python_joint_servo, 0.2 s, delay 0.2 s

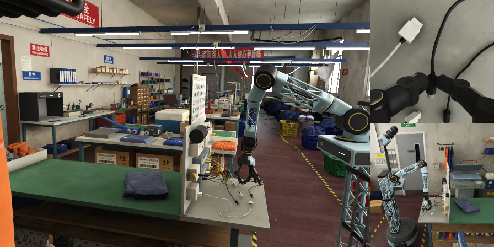R joints 7 61 -31 115 85 31 70, 553 -288 65, 10 5 -99, -99 -9 -10, 8, tips 0 -17 176, 30 99 174, 0 15 177, -30 109 169. Torso joints 711. Base. Camera 876 1412 702, 4 -99 -15, -100 -5 3
arm.servo_j([0.124, 1.056, -0.534, 2.014, 1.482, 0.549, 1.219])
arm.gripper.move(0.008)
arm.move_thumb(0.000, -0.017, 0.176)
arm.move_index(0.030, 0.099, 0.174)
arm.move_middle(0.000, 0.015, 0.177)
arm.move_ring(-0.030, 0.109, 0.169)
torso.move(0.711)
base.move(0.000, 0.000, 0.000)

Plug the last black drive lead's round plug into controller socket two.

arm.servo_j([0.135, 1.055, -0.521, 1.974, 1.275, 0.572, 0.781])
arm.gripper.move(0.000)
arm.move_thumb(0.000, -0.006, 0.172)
arm.move_index(0.030, 0.095, 0.176)
arm.move_middle(0.000, -0.003, 0.169)
arm.move_ring(-0.030, 0.100, 0.174)
